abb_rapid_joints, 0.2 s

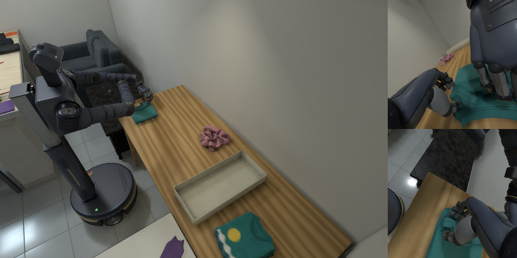R joints 71 -13 -90 72 64 -73 5, 422 203 851, 3 -37 -93, 18 92 -36, 42, tips 15 18 124, 21 75 125, 4 75 125, -12 76 122, -28 77 109. L joints 45 48 -54 72 127 -59 -76, 567 215 851, 4 -45 -89, -33 84 -44, 42, tips 16 -19 124, 21 -75 125, 4 -75 125, -13 -76 122, -28 -77 110. Torso joints 691. Base. Camera 265 -1228 1896, 33 64 -69, 89 -46 0
T_ROB_R: MoveAbsJ [70.5,-13.1,-89.7,72.1,63.9,-73.4,4.7], vmax, fine, tool0;
T_ROB_R: g_MoveTo 41.9;
T_ROB_R: Set_thumb [15.1,18.2,124.2];
T_ROB_R: Set_index [20.8,75.1,125.1];
T_ROB_R: Set_middle [3.8,75.1,125.0];
T_ROB_R: Set_ring [-12.5,75.7,121.6];
T_ROB_R: Set_little [-27.8,77.5,109.2];
T_ROB_L: MoveAbsJ [44.8,48.5,-53.6,71.7,127.3,-58.5,-76.4], vmax, fine, tool0;
T_ROB_L: g_MoveTo 41.6;
T_ROB_L: Set_thumb [15.6,-18.6,124.2];
T_ROB_L: Set_index [20.7,-74.9,125.3];
T_ROB_L: Set_middle [3.6,-75.4,125.1];
T_ROB_L: Set_ring [-12.6,-76.0,121.7];
T_ROB_L: Set_little [-28.0,-77.2,109.6];
Set_torso [690.7];
Set_base [0.0,0.0,0.0];

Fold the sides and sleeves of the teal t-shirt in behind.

T_ROB_R: MoveAbsJ [70.9,-13.9,-88.9,71.7,64.2,-73.1,4.2], vmax, fine, tool0;
T_ROB_R: g_MoveTo 41.7;
T_ROB_R: Set_thumb [15.0,17.9,124.3];
T_ROB_R: Set_index [20.8,75.2,125.1];
T_ROB_R: Set_middle [3.8,74.9,125.0];
T_ROB_R: Set_ring [-12.4,75.2,121.6];
T_ROB_R: Set_little [-27.7,76.8,109.1];
T_ROB_L: MoveAbsJ [47.4,50.2,-55.4,74.0,123.7,-58.7,-72.8], vmax, fine, tool0;
T_ROB_L: g_MoveTo 41.3;
T_ROB_L: Set_thumb [15.4,-18.8,124.2];
T_ROB_L: Set_index [20.6,-75.2,124.8];
T_ROB_L: Set_middle [4.1,-76.3,124.4];
T_ROB_L: Set_ring [-12.9,-76.0,121.1];
T_ROB_L: Set_little [-27.6,-76.6,109.7];
